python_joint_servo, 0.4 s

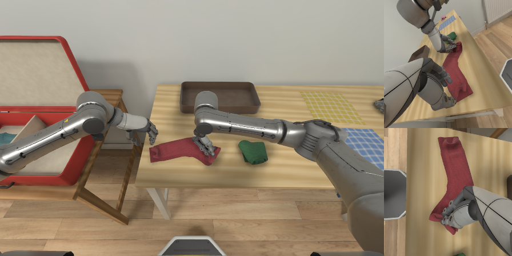R joints 53 32 -66 112 63 -100 30, 488 -77 878, -38 -53 -76, 45 61 -65, 0, tips 17 42 136, 26 55 136, 7 56 136, -12 52 131. L joints 29 59 -38 128 74 -64 -15, 507 193 928, 0 0 -100, -27 96 0, 36, tips 14 -24 134, 25 -77 136, 6 -77 135, -12 -77 131. Torso joints 774. Base. Head 0 50. Camera 132 1 1468, 64 0 -77, 0 -100 0
right.servo_j([0.932, 0.550, -1.144, 1.953, 1.104, -1.737, 0.524])
right.gripper.move(0.000)
right.move_thumb(0.017, 0.042, 0.136)
right.move_index(0.026, 0.055, 0.136)
right.move_middle(0.007, 0.056, 0.136)
right.move_ring(-0.012, 0.052, 0.131)
left.servo_j([0.512, 1.037, -0.667, 2.235, 1.300, -1.110, -0.255])
left.gripper.move(0.036)
left.move_thumb(0.014, -0.024, 0.134)
left.move_index(0.025, -0.077, 0.136)
left.move_middle(0.006, -0.077, 0.135)
left.move_ring(-0.012, -0.077, 0.131)
torso.move(0.774)
base.move(0.000, 0.000, 0.000)
head.move(0.002, 0.874)

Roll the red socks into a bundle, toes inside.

right.servo_j([1.045, 0.492, -1.241, 1.815, 1.232, -1.762, 0.524])
right.move_thumb(0.019, 0.062, 0.129)
right.move_index(0.023, 0.044, 0.133)
right.move_middle(0.006, 0.051, 0.134)
left.servo_j([0.512, 1.037, -0.667, 2.236, 1.299, -1.110, -0.253])
left.move_ring(-0.012, -0.078, 0.131)
